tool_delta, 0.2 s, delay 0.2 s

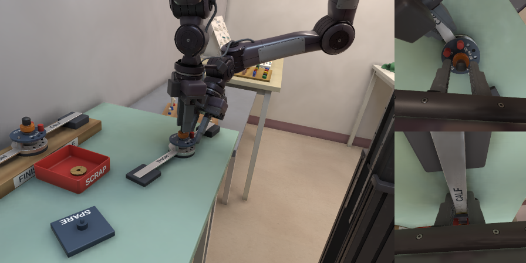R 28 363 721, -28 81 -51, 87 0 -49, 18. L -1 305 673, 0 100 -1, 40 -1 -92, 28. Base. Camera 1224, 5 43 90, 99 -11 0

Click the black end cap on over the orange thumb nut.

R500500501500501500482 L500500505500500500472 B500500500
